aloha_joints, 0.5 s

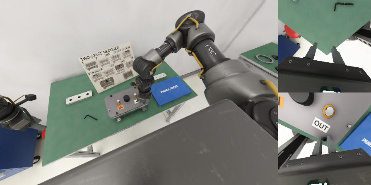R joints 97 22 -119 127 -65 -10 -35, 391 -173 110, 0 0 -100, 72 -70 0, 18. L joints 114 56 -123 122 -72 5 95, 430 380 192, 0 -1 -100, -85 -53 0, 48. Torso joints 801. Base. Camera 117 -27 665, 53 -22 -82, -38 -92 0
[1.987, 0.976, -2.141, 2.126, -1.261, 0.085, 1.655, 0.43, 1.701, 0.389, -2.078, 2.219, -1.130, -0.170, -0.608, 0.16, 0.801, 0.000, 0.000, 0.000]

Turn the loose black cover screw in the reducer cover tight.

[1.985, 0.975, -2.142, 2.125, -1.260, 0.083, 1.655, 0.43, 1.713, 0.381, -2.100, 2.214, -1.108, -0.164, -1.796, 0.16, 0.801, 0.000, 0.000, 0.000]
